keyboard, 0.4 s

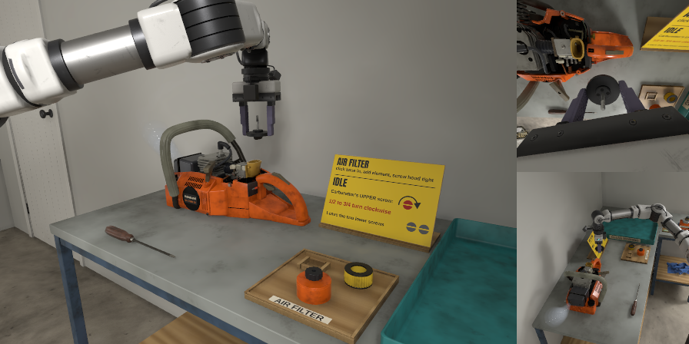R -5 118 902, 0 100 -1, 93 0 -38, 56. Base. Camera 364, -1 24 97, 100 4 0

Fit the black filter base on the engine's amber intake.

> a21 f1 w57 e14 x11
